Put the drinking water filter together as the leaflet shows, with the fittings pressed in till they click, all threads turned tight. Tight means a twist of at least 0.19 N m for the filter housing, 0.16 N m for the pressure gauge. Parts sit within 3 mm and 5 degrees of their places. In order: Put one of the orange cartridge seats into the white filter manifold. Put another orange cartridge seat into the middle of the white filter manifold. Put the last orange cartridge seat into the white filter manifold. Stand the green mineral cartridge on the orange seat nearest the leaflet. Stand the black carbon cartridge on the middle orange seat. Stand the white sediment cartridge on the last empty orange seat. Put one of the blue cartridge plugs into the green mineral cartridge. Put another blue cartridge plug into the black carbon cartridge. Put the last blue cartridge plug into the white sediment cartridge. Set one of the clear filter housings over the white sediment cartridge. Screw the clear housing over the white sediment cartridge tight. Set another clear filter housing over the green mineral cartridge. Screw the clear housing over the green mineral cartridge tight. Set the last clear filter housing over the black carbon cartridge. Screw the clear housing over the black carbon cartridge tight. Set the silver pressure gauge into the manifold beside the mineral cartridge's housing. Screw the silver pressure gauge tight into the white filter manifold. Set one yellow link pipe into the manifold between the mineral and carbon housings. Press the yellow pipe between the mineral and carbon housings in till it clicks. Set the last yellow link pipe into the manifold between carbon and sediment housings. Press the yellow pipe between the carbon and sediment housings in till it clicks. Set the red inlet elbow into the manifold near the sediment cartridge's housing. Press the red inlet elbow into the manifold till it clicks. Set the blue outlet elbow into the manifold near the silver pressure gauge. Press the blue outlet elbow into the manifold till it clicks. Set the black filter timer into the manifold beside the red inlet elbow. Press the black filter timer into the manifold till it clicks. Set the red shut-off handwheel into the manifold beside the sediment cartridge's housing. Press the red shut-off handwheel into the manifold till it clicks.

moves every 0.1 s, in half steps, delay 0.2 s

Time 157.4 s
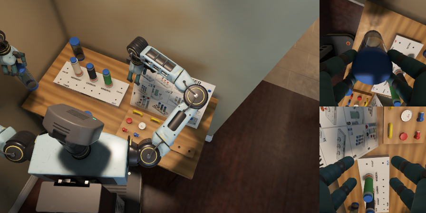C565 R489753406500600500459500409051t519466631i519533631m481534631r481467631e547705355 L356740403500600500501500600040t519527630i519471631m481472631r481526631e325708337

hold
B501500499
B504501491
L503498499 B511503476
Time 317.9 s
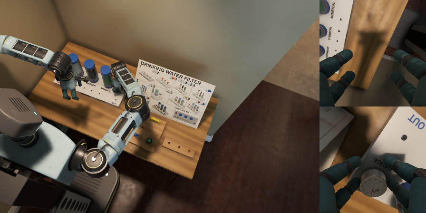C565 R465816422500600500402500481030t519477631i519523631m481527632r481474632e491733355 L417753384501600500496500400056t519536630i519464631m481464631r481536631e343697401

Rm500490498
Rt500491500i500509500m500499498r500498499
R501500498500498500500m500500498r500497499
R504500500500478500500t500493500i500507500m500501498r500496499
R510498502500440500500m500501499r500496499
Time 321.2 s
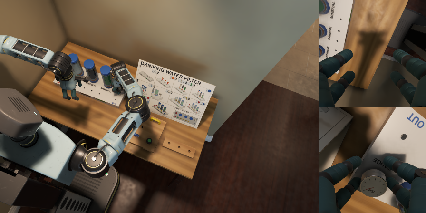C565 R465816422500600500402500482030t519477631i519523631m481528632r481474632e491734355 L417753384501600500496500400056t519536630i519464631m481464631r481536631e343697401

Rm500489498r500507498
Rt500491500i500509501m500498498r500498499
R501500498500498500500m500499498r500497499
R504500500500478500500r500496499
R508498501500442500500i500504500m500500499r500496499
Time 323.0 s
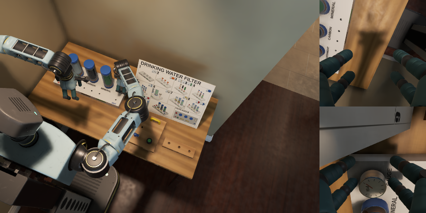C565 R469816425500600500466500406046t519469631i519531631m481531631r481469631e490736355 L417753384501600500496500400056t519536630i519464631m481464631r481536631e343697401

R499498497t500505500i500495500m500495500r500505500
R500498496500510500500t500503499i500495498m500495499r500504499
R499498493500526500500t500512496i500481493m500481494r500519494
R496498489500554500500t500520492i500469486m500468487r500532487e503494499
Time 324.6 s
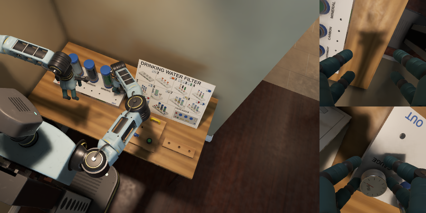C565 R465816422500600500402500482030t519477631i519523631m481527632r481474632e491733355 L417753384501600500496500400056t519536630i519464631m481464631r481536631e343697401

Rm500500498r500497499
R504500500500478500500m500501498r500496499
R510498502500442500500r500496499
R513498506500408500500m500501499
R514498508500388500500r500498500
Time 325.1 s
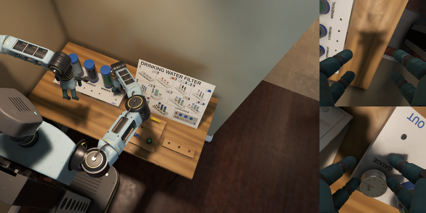C565 R466816422500600500406500465047t519468631i519531631m481529630r481470631e491734355 L417753384501600500496500400056t519536630i519464631m481464631r481536631e343697401

R513498510500380500500m500501500
R512500512500378500500m500502501
R509500510500398500500
R506498507501434498500
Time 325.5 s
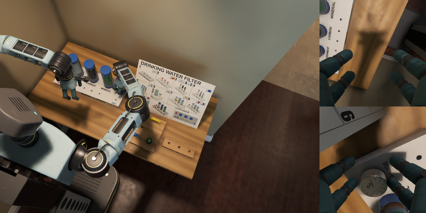C565 R468816424499600500440500420047t519468631i519532631m481530630r481468631e491735355 L418753384501600500496500400056t519536630i519464631m481464631r481536631e343697401

R503498503501468498500
hold
R499498497
hold
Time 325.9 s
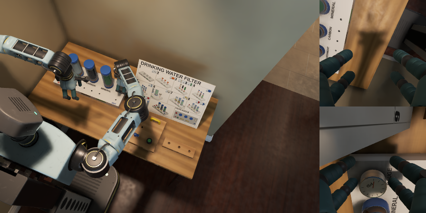C565 R469816425500600500466500406047t519468631i519532631m481532631r481468631e490736355 L417753384501600500496500400056t519536630i519464631m481464631r481536631e343697401

hold
Rt500505500i500495500m500495500r500505500
hold
Rt500505500i500495500
Rt500505500i500495500m500495500r500505500
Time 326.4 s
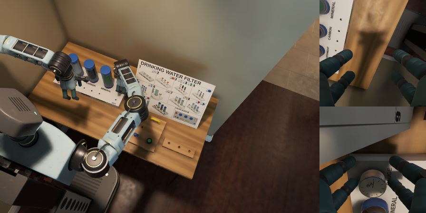C565 R468816425500600500466500406041t519471631i519529631m481529631r481471631e490736355 L417753384501600500496500400056t519536630i519464631m481464631r481536631e343697401

R499498497500510500500t500504499i500495499m500495499r500505499
R498498495500526500500t500513496i500480494m500479494r500521494
R496500489500554500500t500521491i500467485m500465485r500535485
R493500486500580500500t500519492i500470485m500464484r500535484
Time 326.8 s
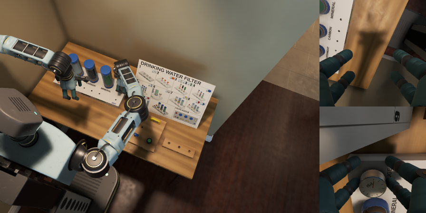C565 R468816425500600500459500409018t519482629i519516629m481526631r481474631e490736355 L417753384501600500496500400056t519536630i519464631m481464631r481536631e343697401

R489498484500600500500t500491503i500513504m500497500r500502500
R487498486502608501500t500486506
R483498488502612501500t500487505m500496500r500503500
R484500491500608500500r500504500
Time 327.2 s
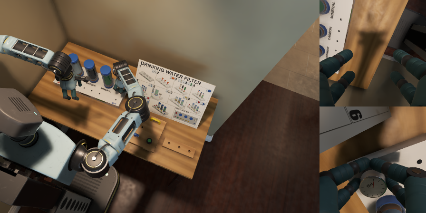C565 R467816423500600500423500437015t519482629i519513628m481527631r481474631e491735354 L417753384501600500496500400056t519536630i519464631m481464631r481536631e343697401

R487500494500578500500m500493500r500505500e494496504
R493500497500544500500i500502501m500492499r500505500e494496504
Rm500491499e497498501
Rr500506499
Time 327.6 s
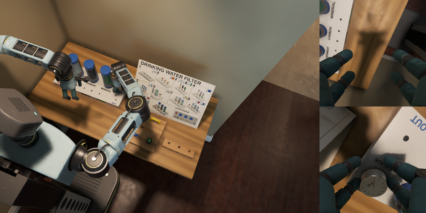C565 R465816422500600500402500480030t519477631i519523631m481527632r481474632e491734355 L417753384501600500496500400056t519536630i519464631m481464631r481536631e343697401

Rm500490498
R501500498r500507498
Rt500491500i500508500m500498498r500498499
Rm500499498r500496499
R504500500500478500500m500500498r500495499
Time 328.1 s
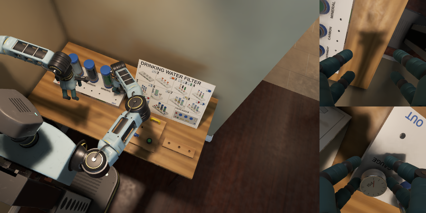C565 R465816422500600500402500482034t519475631i519525631m481528632r481474632e491734355 L417753384501600500496500400056t519536630i519464631m481464631r481536631e343697401

R508500501500442500500m500500499r500496499
R514498504500408500500m500500499r500497500
R515498506500388500500m500501500
R515498511500380500500
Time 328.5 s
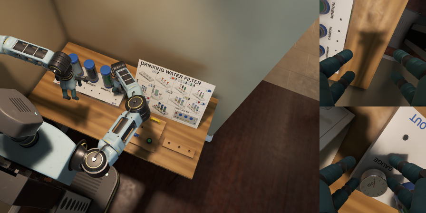C565 R466816422500600500409500458047t519468631i519531631m481529630r481469631e491734355 L417753384501600500496500400056t519536630i519464631m481464631r481536631e343697401

R512498512500378500500m500502500
R509500510498398499500m500502501
R504500506500434500500
R501498503501468498500
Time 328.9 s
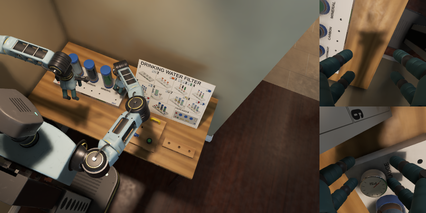C565 R468816424499600500447500415047t519468631i519531631m481530630r481468631e491736355 L418753384501600500496500400056t519536630i519464631m481464631r481536631e343697401

Rm500501500
hold
hold
Rt500505500i500495500m500495500r500505500
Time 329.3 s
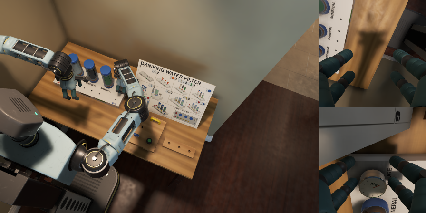C565 R468816425500600500466500406047t519468631i519531631m481532631r481468631e490736355 L417753384501600500496500400056t519536630i519464631m481464631r481536631e343697401

hold
Ri500495500m500495500r500505500
Rt500505500i500495500m500495500r500505500
R500500496500510500500t500503500i500494499m500494499r500506499
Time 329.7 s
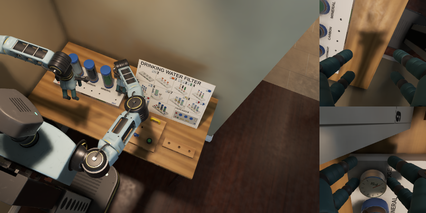C565 R468816425500600500466500406039t519472631i519527631m481528631r481472631e490736355 L417753384501600500496500400056t519536630i519464631m481464631r481536631e343697401

R498500495500526500500t500514496i500478493m500477493r500523493
R496500489500554500500t500523490i500464482m500462482r500538482
R493498486500582500500t500522490i500467482m500461480r500539480
R489498484502600501500t500490504i500515505m500497500r500502500e505488498
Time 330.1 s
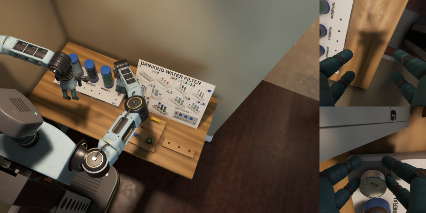C565 R468816424500600500450500413000t519490625i519502623m481526631r481475631e490736355 L417753384501600500496500400056t519536630i519464631m481464631r481536631e343697401

R487498486502608501500t500486506
R483498488502612501500m500496500
R482500490500608500500m500494500r500504500
R487500494499578502500m500493499
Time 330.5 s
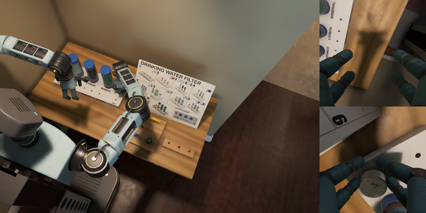C565 R466816422500600501414500450025t519478630i519519630m481528632r481474631e491734354 L417753384501600500496500400056t519536630i519464631m481464631r481536631e343697401

R493500497499544502500m500492499r500505500
Rr500506499
Rm500491498
Rm500490498r500506499
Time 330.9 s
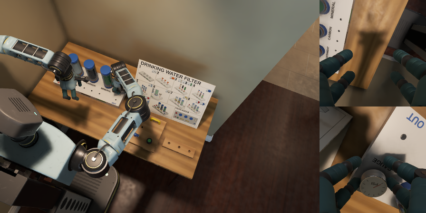C565 R465816422500600500402500481030t519477631i519523631m481528632r481474632e491734355 L417753384501600500496500400056t519536630i519464631m481464631r481536631e343697401

Rm500489498r500507499
Rt500491500i500509500m500498498r500497499
R501498498501498498500m500499498r500496499
R504500500501478498500m500500498r500496499
R510498502500442500500m500500499r500496499
R514498504500408500500m500500499r500497500
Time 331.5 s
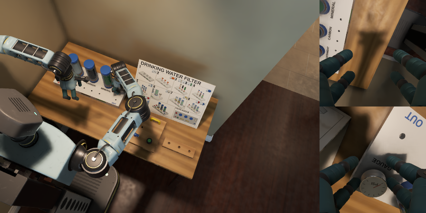C565 R465816422500600500402500479045t519469631i519530631m481529631r481471631e491734355 L417753384501600500496500400056t519536630i519464631m481464631r481536631e343697401

R515498506500388500500m500501500
R513498510500380500500
R512498514500378500500m500502500
R508500512501396498500m500502501
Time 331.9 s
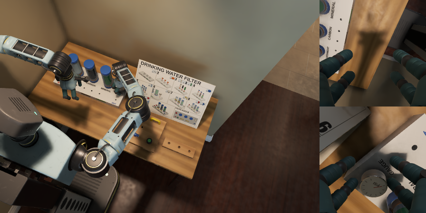C565 R467816423499600500422500438047t519468631i519532631m481529630r481469631e491735355 L417753384501600500496500400056t519536630i519464631m481464631r481536631e343697401

R506498507501434498500m500502501
R504498502501468498500
R501498498
hold
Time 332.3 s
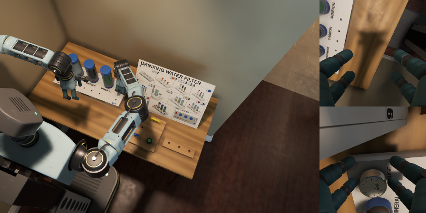C565 R469816425500600500465500406047t519468631i519532631m481532631r481468631e490736355 L417753384501600500496500400056t519536630i519464631m481464631r481536631e343697401

hold
Rt500505500i500495500m500495500r500505500
hold
Rm500495500r500505500
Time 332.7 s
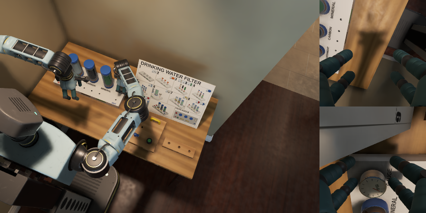C565 R469816425500600500466500406044t519470631i519530631m481530631r481470631e490736355 L417753384501600500496500400056t519536630i519464631m481464631r481536631e343697401

R499498497500502500500t500504500i500495500m500495500r500505500
R500498496500510500500i500495499m500494499r500506499
R498498495500526500500t500514496i500478493m500477492r500523493
R495498491500554500500t500524490i500463482m500461481r500539481
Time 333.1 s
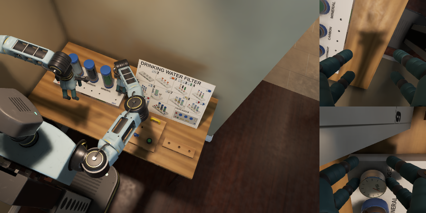C565 R468816425500600500465500406034t519474631i519525631m481527631r481473631e490736355 L417753384501600500496500400056t519536630i519464631m481464631r481536631e343697401

R492498488500580500500t500524489i500465480m500459478r500541478
R488498486502600501500t500490504i500515505m500498500r500502500
R485498485502608501500m500497500
R483498488502612501500r500502501e498488504
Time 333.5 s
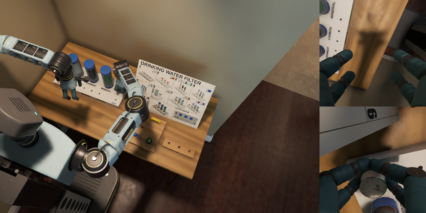C565 R468816423500600500433500425000t519490626i519502622m481526631r481475631e491735355 L418753384501600500496500400056t519536630i519464631m481464631r481536631e343697401

R482500490500608500500m500494500r500504500e494490504
R487500494500578500500
R493500497500546500500m500492499
Rr500505499
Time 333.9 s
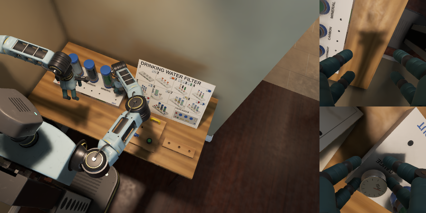C565 R465816422500600500403500474030t519476631i519523630m481528632r481474632e491734355 L417753384501600500496500400056t519536630i519464631m481464631r481536631e343697401

Rm500491498r500506499
Rm500490498
Rr500507499
R500500500500498500500t500492500i500509501m500499499r500497499
